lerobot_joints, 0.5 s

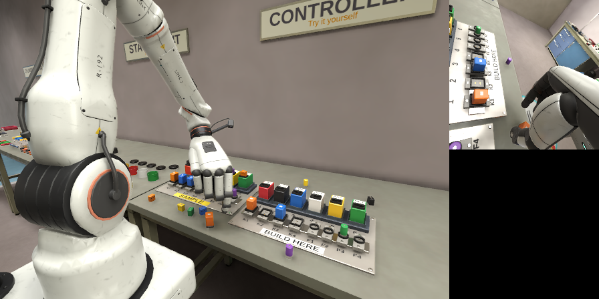R joints -13 10 125 -50 90 128, 404 -27 825, 1 -1 -100, -62 -78 0, 28, tips 21 32 176, 21 101 178, 9 62 106, -14 57 93, -30 56 85. Torso joints 421. Base. Camera -85 -353 1150, 82 51 -28, 52 -85 -4
{"j1.pos": -12.9, "j2.pos": 10.4, "j3.pos": 125.3, "j4.pos": -50.1, "j5.pos": 90.1, "j6.pos": 127.6, "grip.pos": 21, "thumb_x.pos": 21.2, "thumb_y.pos": 32.1, "thumb_z.pos": 176.0, "index_x.pos": 21.3, "index_y.pos": 101.3, "index_z.pos": 178.1, "middle_x.pos": 9.3, "middle_y.pos": 62.0, "middle_z.pos": 105.5, "ring_x.pos": -13.7, "ring_y.pos": 57.3, "ring_z.pos": 93.1, "little_x.pos": -29.9, "little_y.pos": 55.7, "little_z.pos": 84.5, "t1.pos": 421.5, "forward.pos": 0.0, "left.pos": 0.0, "turn_left.pos": 0.0}

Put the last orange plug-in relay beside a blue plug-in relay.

{"j1.pos": -13.6, "j2.pos": 12.1, "j3.pos": 125.7, "j4.pos": -42.5, "j5.pos": 91.9, "j6.pos": 136.1, "grip.pos": 20, "thumb_x.pos": 21.4, "thumb_y.pos": 32.2, "thumb_z.pos": 176.1, "index_x.pos": 21.2, "index_y.pos": 100.9, "index_z.pos": 178.0, "middle_x.pos": 9.3, "middle_y.pos": 62.2, "middle_z.pos": 105.8, "ring_x.pos": -13.7, "ring_y.pos": 57.1, "ring_z.pos": 93.3, "little_x.pos": -29.5, "little_y.pos": 55.8, "little_z.pos": 84.6, "t1.pos": 421.5, "forward.pos": -0.1, "left.pos": 0.1, "turn_left.pos": 0.0}
